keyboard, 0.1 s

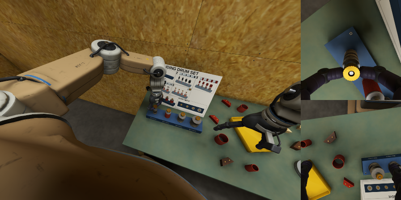R 338 397 130, 0 100 0, -88 0 47, 126, tips 0 -74 146, 0 74 147. L 32 557 376, 0 100 1, 75 -1 66, 20, tips 0 19 130, 0 -17 130. Base. Head 28 51. Camera 659, 0 78 62, 100 0 0

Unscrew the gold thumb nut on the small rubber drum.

L> q12 x15
